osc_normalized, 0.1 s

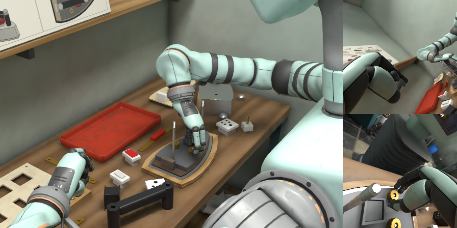R 434 -190 51, 0 0 -100, -84 55 0, 23, tips 13 21 105, 20 57 105, 5 57 105. L 450 131 166, 33 -78 -53, -20 49 -85, 0, tips 18 -37 67, 15 -39 104, 5 -37 62. Base. Camera -43 596 650, 49 -72 -49, -82 -58 3

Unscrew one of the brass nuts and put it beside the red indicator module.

[0.000, 0.000, 0.000, 0.000, 0.000, 0.000, 0.43, 0.000, 0.000, 0.000, 0.000, 0.000, 0.000, 0.000, 0.000, 0.000, 0.000, 0.000, 0.000, 0.000, 0.000, 0.000, 1.00, 0.000, 0.000, 0.000, 0.000, 0.000, 0.000, 0.000, 0.000, 0.000, 0.000, 0.000, 0.000]
